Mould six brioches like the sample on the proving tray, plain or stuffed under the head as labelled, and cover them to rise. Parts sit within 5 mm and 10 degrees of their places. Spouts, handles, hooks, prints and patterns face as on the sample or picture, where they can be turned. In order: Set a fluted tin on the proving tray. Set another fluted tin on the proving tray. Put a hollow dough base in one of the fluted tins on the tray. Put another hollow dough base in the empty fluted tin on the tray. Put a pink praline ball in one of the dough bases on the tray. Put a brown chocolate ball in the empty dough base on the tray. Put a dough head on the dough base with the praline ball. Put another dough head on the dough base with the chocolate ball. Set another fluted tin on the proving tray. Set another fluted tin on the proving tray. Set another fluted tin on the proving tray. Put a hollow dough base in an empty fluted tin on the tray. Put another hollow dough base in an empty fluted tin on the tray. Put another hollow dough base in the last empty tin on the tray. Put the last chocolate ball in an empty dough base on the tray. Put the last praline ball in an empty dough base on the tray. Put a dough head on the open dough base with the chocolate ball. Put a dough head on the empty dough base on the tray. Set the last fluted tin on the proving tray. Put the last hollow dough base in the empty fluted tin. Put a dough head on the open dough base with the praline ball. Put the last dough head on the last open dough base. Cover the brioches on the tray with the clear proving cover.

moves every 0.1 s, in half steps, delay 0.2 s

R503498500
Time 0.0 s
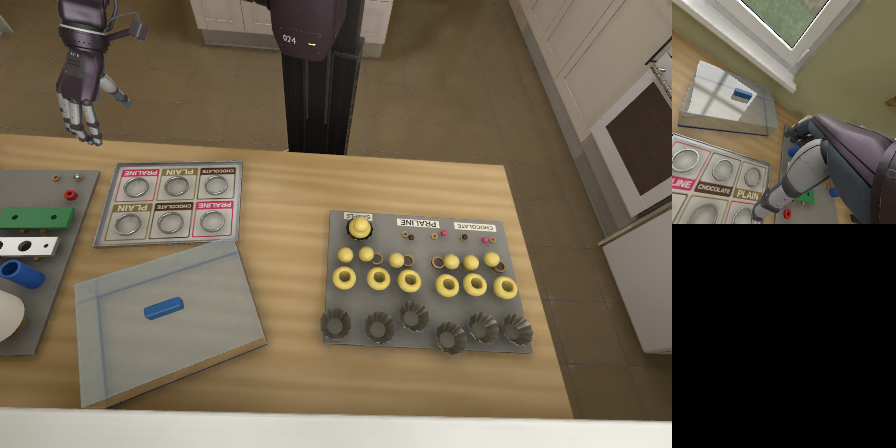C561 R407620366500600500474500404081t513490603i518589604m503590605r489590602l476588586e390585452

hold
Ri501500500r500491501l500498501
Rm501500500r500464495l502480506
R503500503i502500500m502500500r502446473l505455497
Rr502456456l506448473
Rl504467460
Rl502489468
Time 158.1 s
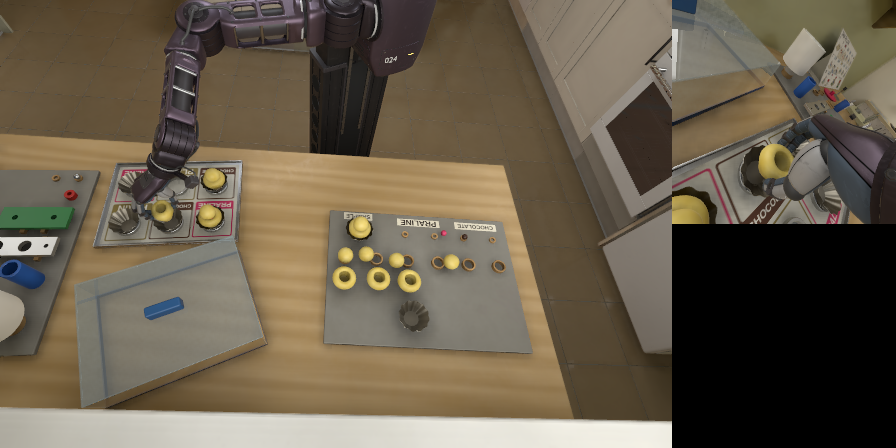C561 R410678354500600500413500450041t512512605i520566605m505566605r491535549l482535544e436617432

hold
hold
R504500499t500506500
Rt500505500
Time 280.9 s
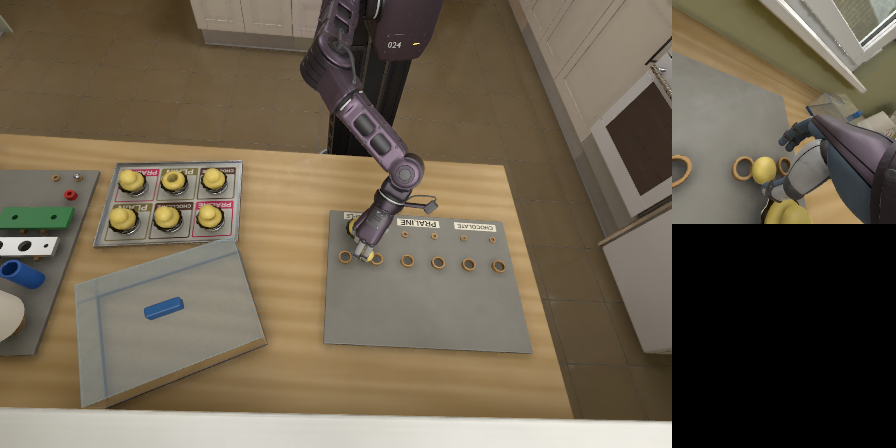C561 R531677333500600500439500421050t512508605i520570606m505570605r492534555l482533550e503611401

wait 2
R500498503
R497498503
hold
R500498503
hold
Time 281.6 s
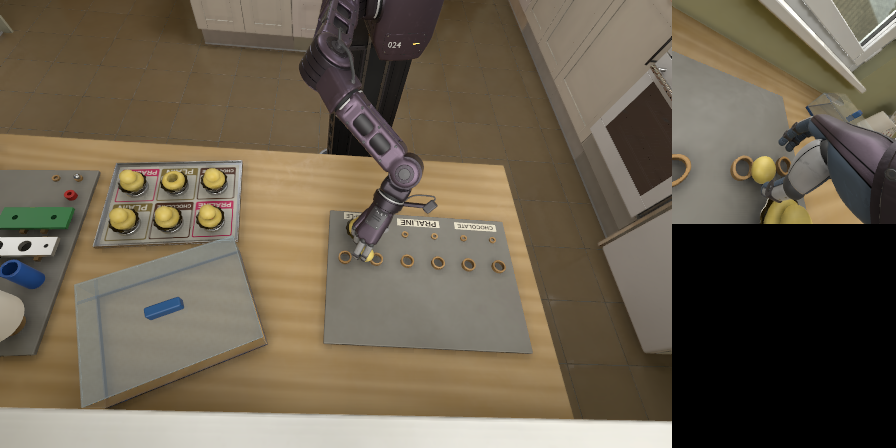C561 R531677333500600500439500421050t512508605i520570606m505570605r492534555l482533550e503611401

hold
R503518503
R503538503
R501550501
R501544501
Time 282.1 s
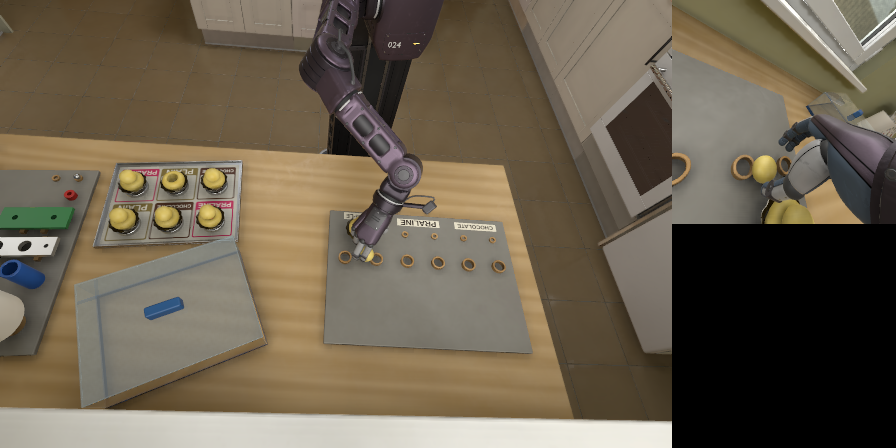C561 R531680334500600500439500421050t512508605i520570606m505570605r492534555l482533550e503613401

R501526501
R503510503
hold
hold
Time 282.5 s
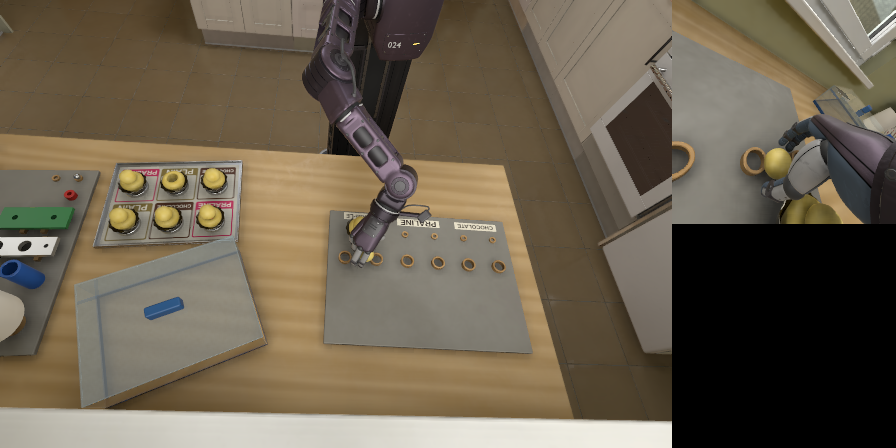C561 R531686333500600500439500421050t512508605i520570606m505570605r492534555l482533550e505617401

hold
Rt500510499i500489499m500488500
hold
Rt500510500i500489500m500490500
Rt500503500i500496500m500496500
Rt500501499i500501500m500499499
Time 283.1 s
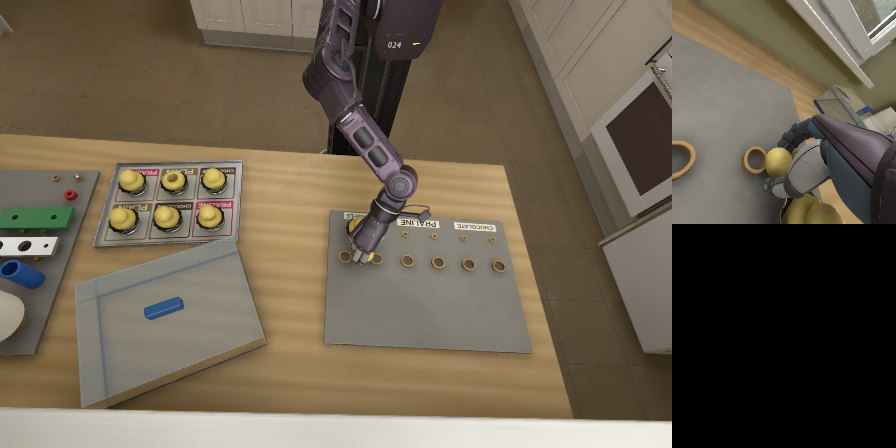C561 R531687333500600500439500421033t512515604i520561605m505561605r492534555l482533550e505617401

Rt501505499i500500499m500497499r500500498l500500499
R501494501m500498499l500500498
R501488501t500506500i500497500m500496500r500500497
R501472501m500496499l500500498
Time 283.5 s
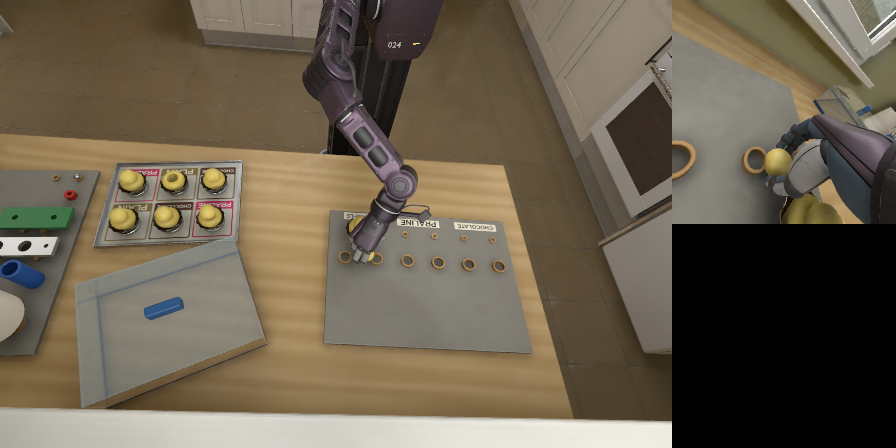C561 R531687333500600500439500421032t513516604i520561605m505560605r492534555l482533549e505617401

R500454503r500500498l500500498
R494430506t500506499i500496500m500495499r500500498
R480408511t500507499l500501498
R454412522
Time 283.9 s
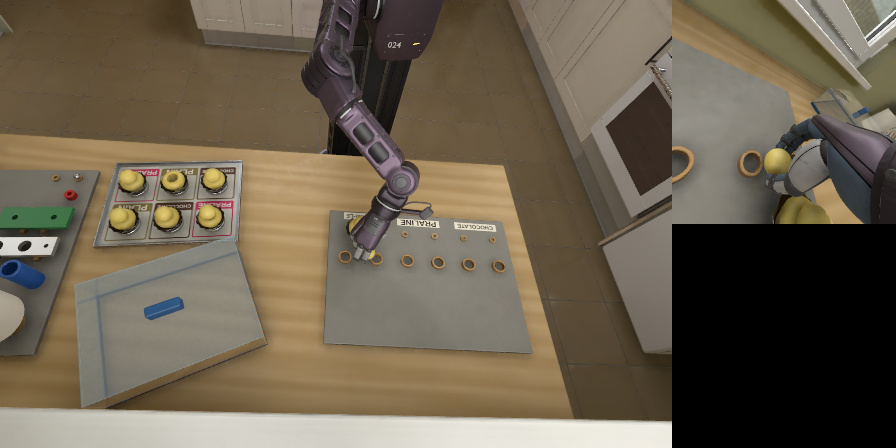C561 R531680333500600500439500421030t513517605i520559605m506559605r492534552l482533547e503612401

R423440533
R400470541r499501499
R391488545
R389496547
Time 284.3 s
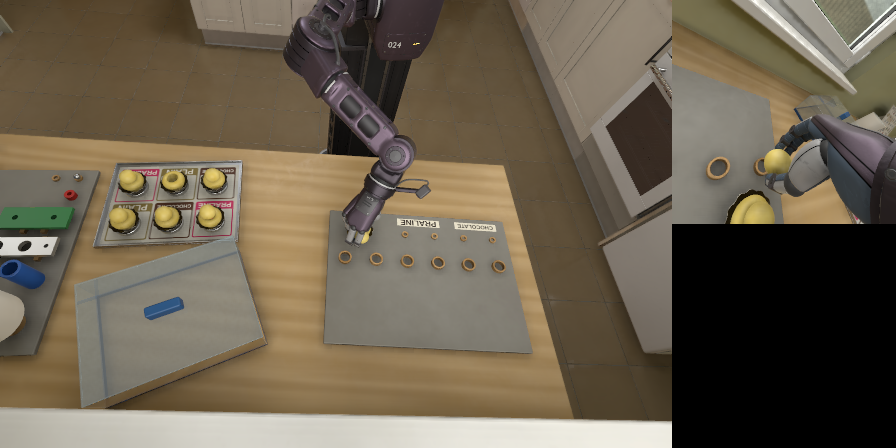C561 R523667337500600500439500421028t513517605i520558606m506558606r492534551l482534545e493604405

R389500547e406496558
R389500547
R389498547
R389498547
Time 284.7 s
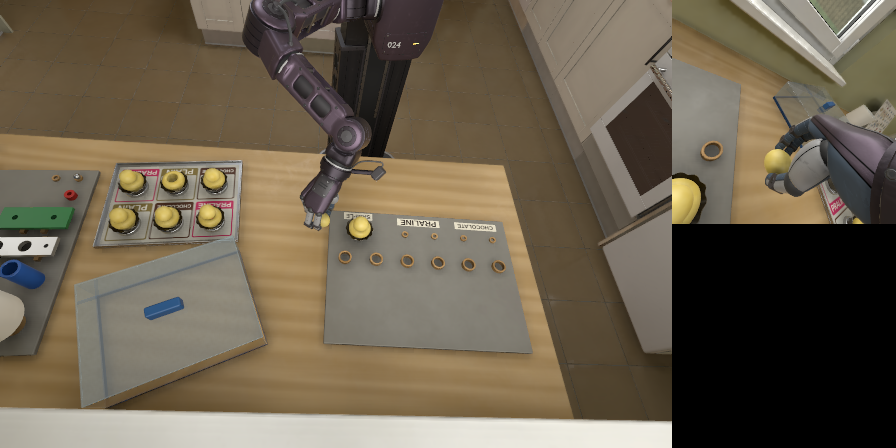C561 R498666346500600500439500421028t513518605i520558606m506558606r491534550l482534545e468602418

R389498547
R389500547
R391500545
R391498545
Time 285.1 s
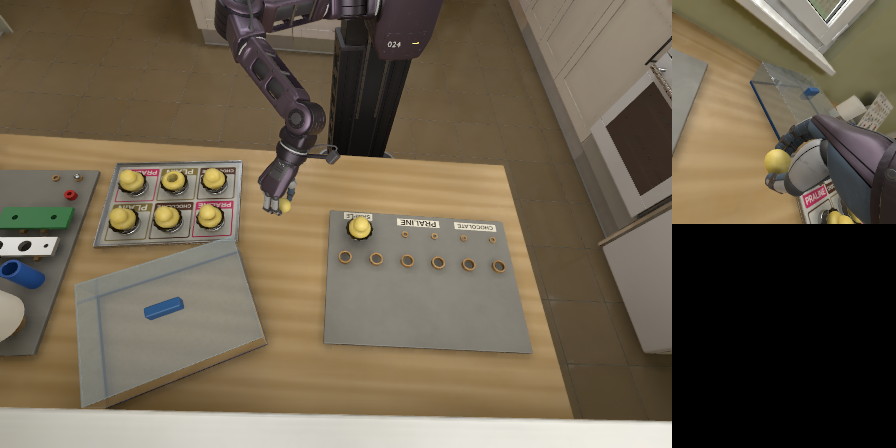C561 R475666355500600500439500421027t513518605i520558606m506558606r491534550l482534545e453607433

R391496545
R389498547
R388500545
R388500545
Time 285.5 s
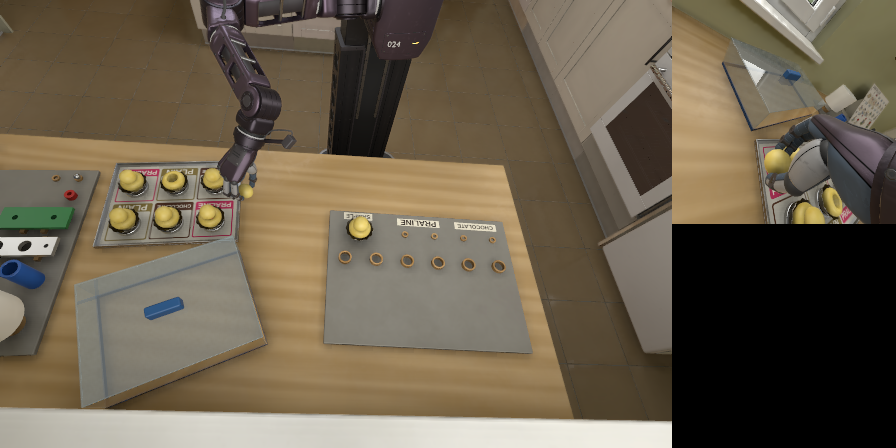C561 R453665364500600500439500421027t513518605i520558606m506558606r491534550l482534545e444613448

R391498545
R391498545
R391500545
R396506543
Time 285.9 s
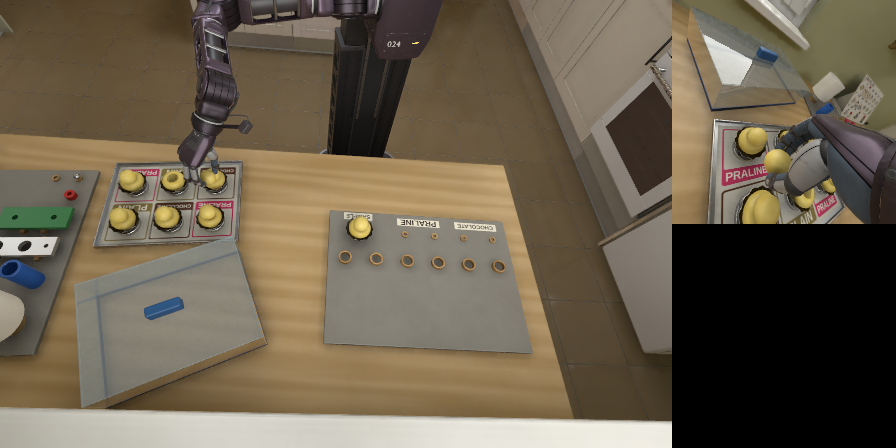C561 R431666372500600500439500421027t513518605i520558606m506558606r491534550l482534545e440620460

R406518538
R432530527
R466538514
R493532504
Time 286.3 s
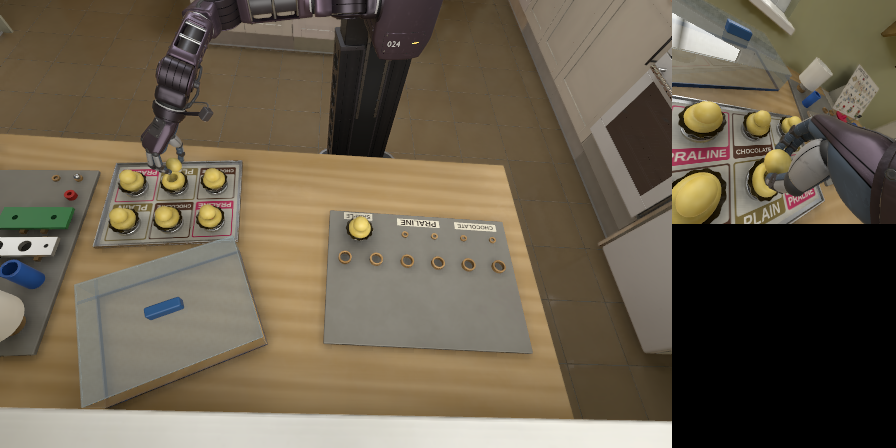C561 R411668380500600500439500421027t513518605i520558606m506558606r491534550l482534545e439622465

R503518500
hold
hold
hold
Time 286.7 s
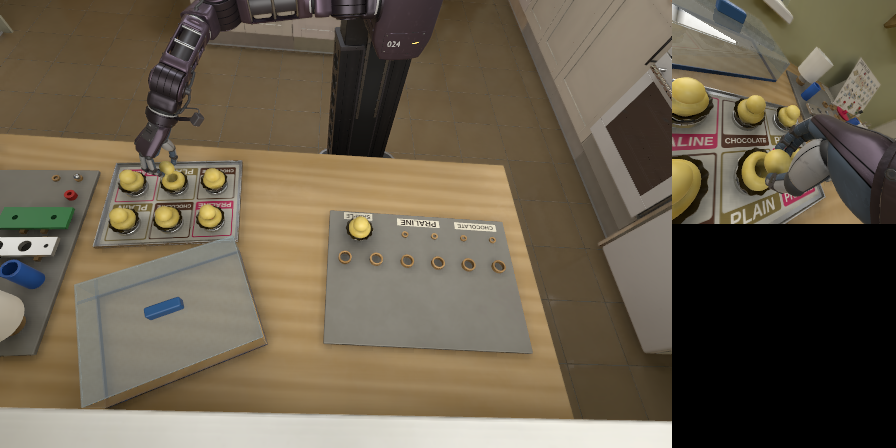C561 R408673381500600500439500421027t513518605i520558606m506558606r491534550l482534545e439623465

hold
hold
R504500499
R506500497
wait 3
